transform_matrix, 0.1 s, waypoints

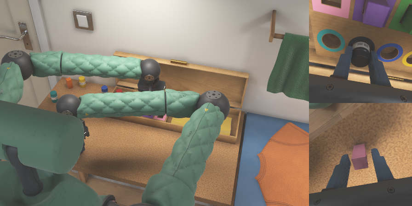R 494 166 842, 0 0 -100, 31 95 0, 38. L 835 -41 851, 26 0 -96, 0 100 0, 29. Base. Camera -289 -382 1882, 71 21 -67, 29 -96 0
right matrix: -0.949 0.315 -0.003 0.494 0.315 0.949 0.001 0.166 0.003 0.000 -1.000 0.842; gripper: 0.038
left matrix: -0.965 0.002 0.264 0.835 0.003 1.000 0.003 -0.041 -0.264 0.004 -0.965 0.851; gripper: 0.029
base: 0.000 0.000 0.000

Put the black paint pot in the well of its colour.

right matrix: -0.953 0.302 -0.002 0.494 0.301 0.953 0.007 0.166 0.004 0.006 -1.000 0.842; gripper: 0.034
left matrix: -0.966 0.002 0.258 0.836 0.003 1.000 0.002 -0.042 -0.258 0.003 -0.966 0.851; gripper: 0.038
